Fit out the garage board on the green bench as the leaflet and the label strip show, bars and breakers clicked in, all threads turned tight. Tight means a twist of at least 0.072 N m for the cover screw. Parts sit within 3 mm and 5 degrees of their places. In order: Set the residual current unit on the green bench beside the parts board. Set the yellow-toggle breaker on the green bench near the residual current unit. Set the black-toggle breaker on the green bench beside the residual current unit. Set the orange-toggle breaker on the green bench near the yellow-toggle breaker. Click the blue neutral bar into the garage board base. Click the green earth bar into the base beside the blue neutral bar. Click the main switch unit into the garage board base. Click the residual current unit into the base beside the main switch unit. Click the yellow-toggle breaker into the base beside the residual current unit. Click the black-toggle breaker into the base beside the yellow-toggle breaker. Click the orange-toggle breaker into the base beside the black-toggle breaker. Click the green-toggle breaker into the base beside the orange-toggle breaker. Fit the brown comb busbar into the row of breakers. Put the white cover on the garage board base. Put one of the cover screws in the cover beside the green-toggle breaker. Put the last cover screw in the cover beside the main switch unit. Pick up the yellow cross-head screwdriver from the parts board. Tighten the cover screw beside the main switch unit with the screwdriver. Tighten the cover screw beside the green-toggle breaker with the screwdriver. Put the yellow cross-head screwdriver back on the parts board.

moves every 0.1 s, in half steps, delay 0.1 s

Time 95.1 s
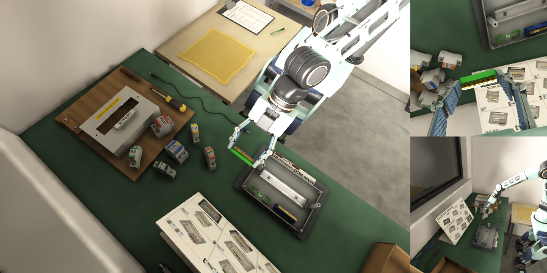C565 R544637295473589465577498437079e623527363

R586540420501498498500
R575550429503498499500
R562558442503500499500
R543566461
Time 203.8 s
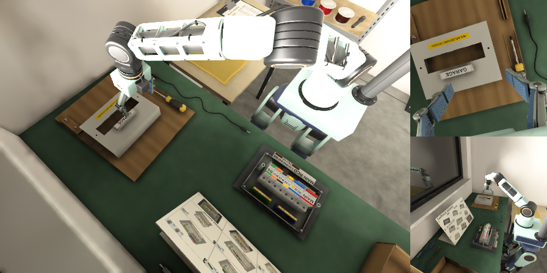C565 R444648350484598512559500581114e540559323

B526488499
B516492499
B506497500
hold
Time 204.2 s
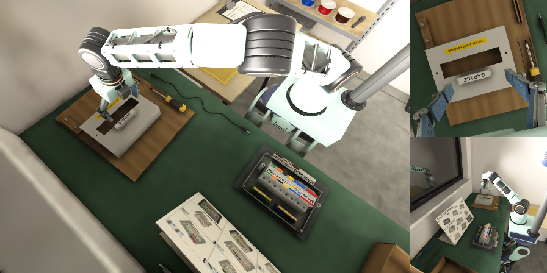C565 R436648346484598512559500581114e532559320

hold
hold
hold
hold
hold
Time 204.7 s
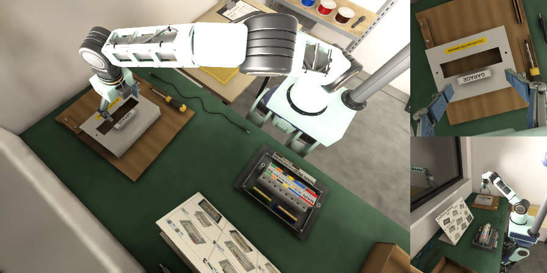C565 R437648346483598512559500581114e532559320

R497516489
R497534479500498500500
R493548477500496500500
R492552483
R492552495
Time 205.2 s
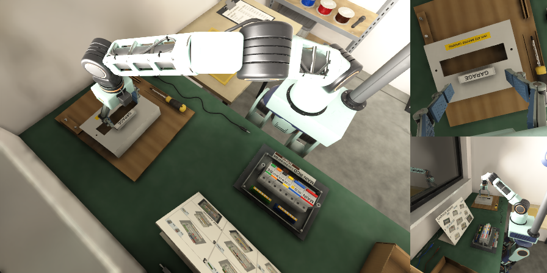C565 R436656343483598512558500582114e530564318

R492550502
R492540505
R495528504
hold
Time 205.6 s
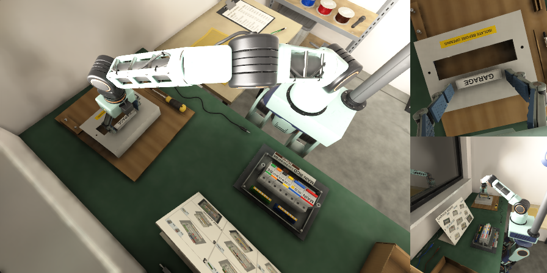C565 R434665343483598512558500582114e527568319

R500504500
hold
R500500500500500500460
R500500500500500500460
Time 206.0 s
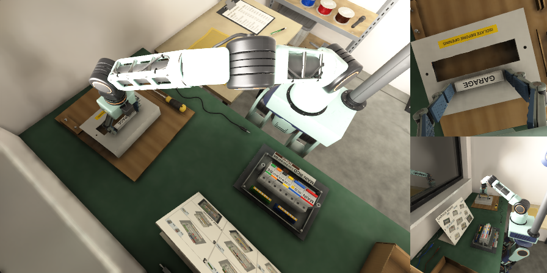C565 R434667343483598512558500582114e527568319

R500500500500500500460
R500500500500500500460
R500502500500500500490
R500502500500500500490
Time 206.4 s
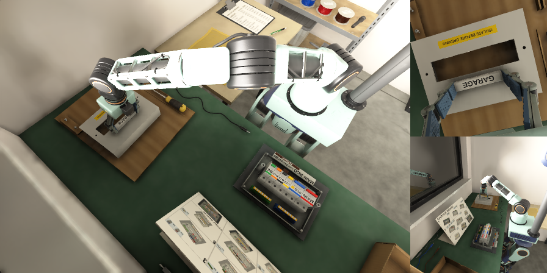C565 R434666343483598512558500582099e527568319

R500502500500500500490
hold
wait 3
R500478500e506494494
R500452500
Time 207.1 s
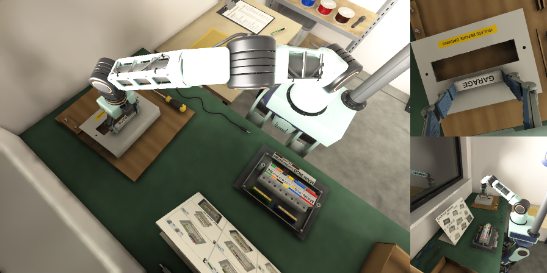C565 R434666343483598512558500582099e527568319

R498424499
R500408500
R501402498
R509408494e522466499
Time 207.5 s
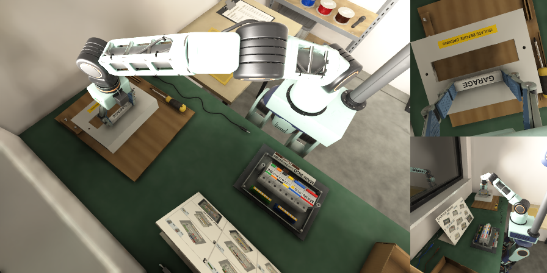C565 R434650343483598512558500582099e530563320

R532420480501502498500
R558434463502504497500
R582452448500506496500
R597470438499508494500e578446454
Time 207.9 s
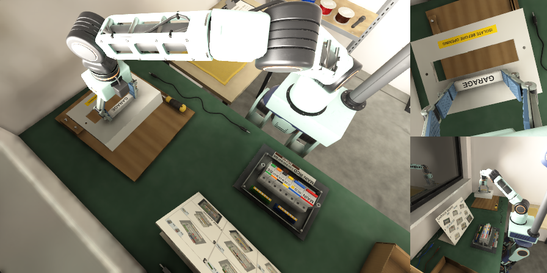C565 R445633336485598512560499580099e542550315

R604480435500510493500
R607484435501512494500
R606486439501516494500e586462469
R611486440499520494500e585466473
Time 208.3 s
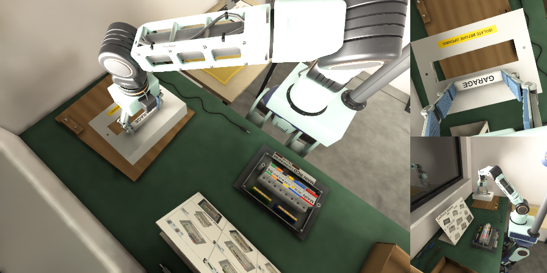C565 R465630323489599513566498575099e556541309

R611488439499522494500e585470480
R610492441500524496500e585474485
R609494443500528496500e583478488
R610496444500530496500e582480490
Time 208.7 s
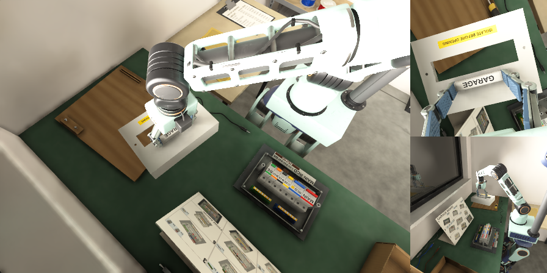C565 R492627309494599514580496560099e580533304

R612498445500534496500e582484493
R614500446502536497500e581490494
R614502446502540497500e583494495
R614504449501542498500e583500495
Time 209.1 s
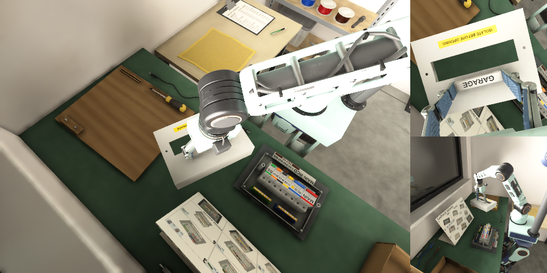C565 R516627297500599514593495536099e598530303

R613506451503546499500
R613508451504548500500
R612510452504550500500e584518491
R611512454504552500500e585526489
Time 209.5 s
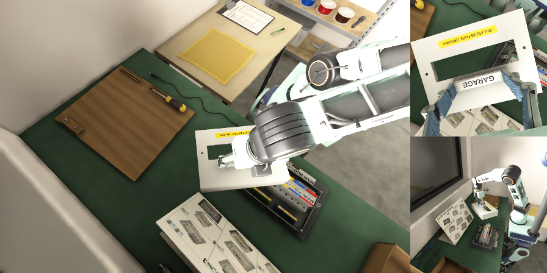C565 R541629287504599515600496501099e617532302

R609514457504554500500e582532490
R606516462506554501500e578534492
R600516464506554501500e575538493
R595518465506552501500
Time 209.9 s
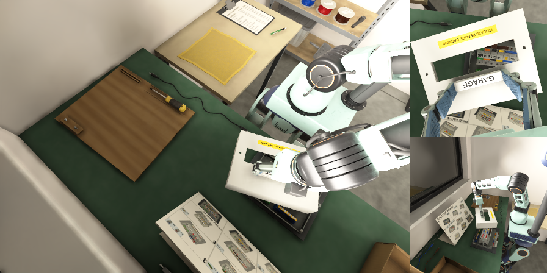C565 R561632279508598516594497465099e631537301

R580524470506544501500
R561532477506534501500
R536540487503520499500
R516540493501508498500e511524483
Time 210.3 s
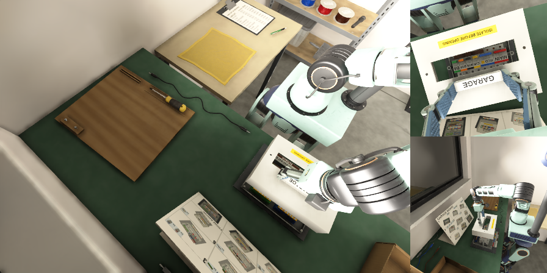C565 R577638274512598516579501439099e644545300

R503524499e504516486
R500508500e500506496
hold
hold
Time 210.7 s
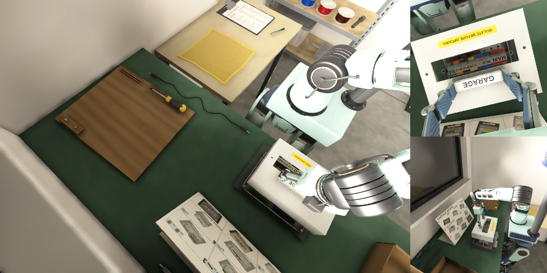C565 R578643273513598516578500437099e645548298

hold
hold
hold
R502500501
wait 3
R498514499
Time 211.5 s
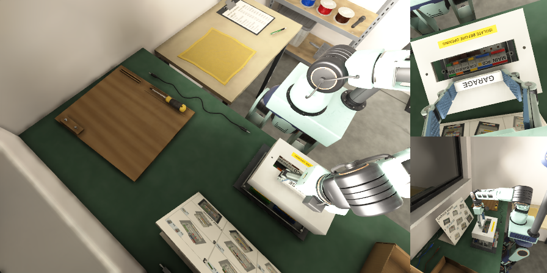C565 R578643273512598516578500437099e645548298

R497534498499500502500
R496546500
R497548501
R500544500
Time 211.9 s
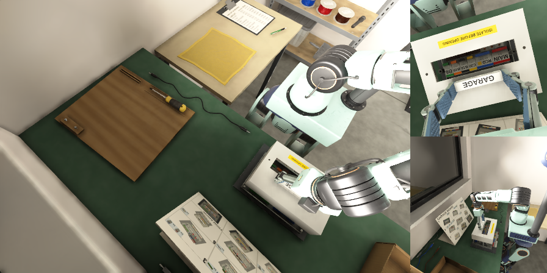C565 R578651273512598516578501437099e644551295

R500536500e500520481
R500518500
hold
hold
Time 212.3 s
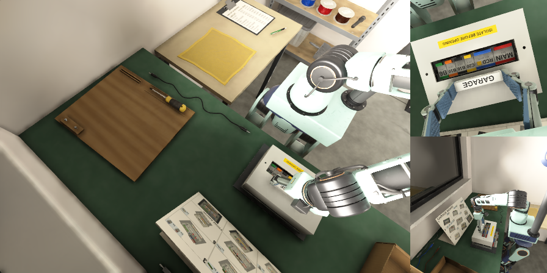C565 R578658273512598516578501437099e644554292

hold
R499504502
R499510502
R500514500
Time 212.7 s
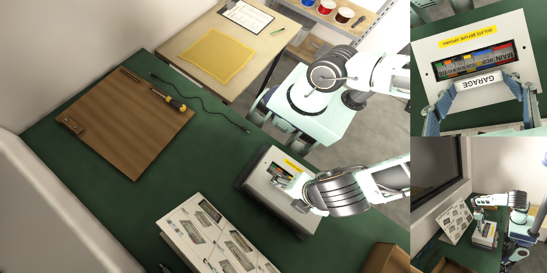C565 R578658273512598516578501437099e644554292

R500514500
R500514500
R499514502
hold
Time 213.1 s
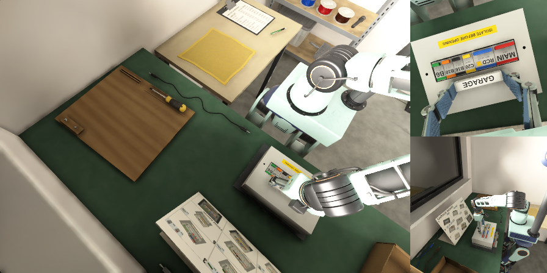C565 R578662273512598515578500437099e643555290

R500502500500500500500
hold
hold
R500500500500500500510
R500500500500500500509
